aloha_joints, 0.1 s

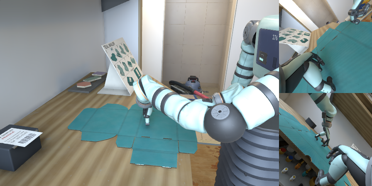R joints 7 17 -65 127 -20 -102 95, 325 -36 14, 47 -1 -88, 88 -3 47, 25, tips 13 13 91, 13 66 92, 6 36 63. L joints 55 26 -49 79 95 -75 -15, 500 7 8, 0 0 -100, -14 99 1, 25, tips 13 -13 90, 13 -66 92, 5 -37 62. Torso joints 275. Base. Camera 446 764 416, 11 -93 -35, -99 -12 0
[0.957, 0.459, -0.847, 1.373, 1.658, -1.304, -0.261, 0.31, 0.013, -0.013, 0.090, 0.013, -0.066, 0.092, 0.005, -0.037, 0.062, 0.115, 0.300, -1.128, 2.216, -0.350, -1.775, 1.654, 0.32, 0.013, 0.013, 0.091, 0.013, 0.066, 0.092, 0.006, 0.036, 0.063, 0.275, 0.000, 0.000, 0.000]

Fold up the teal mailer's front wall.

[0.954, 0.456, -0.848, 1.367, 1.650, -1.297, -0.265, 0.31, 0.013, -0.013, 0.090, 0.013, -0.065, 0.092, 0.006, -0.037, 0.062, 0.115, 0.301, -1.128, 2.216, -0.349, -1.775, 1.654, 0.31, 0.013, 0.013, 0.090, 0.013, 0.065, 0.092, 0.006, 0.036, 0.063, 0.275, 0.000, 0.000, 0.000]
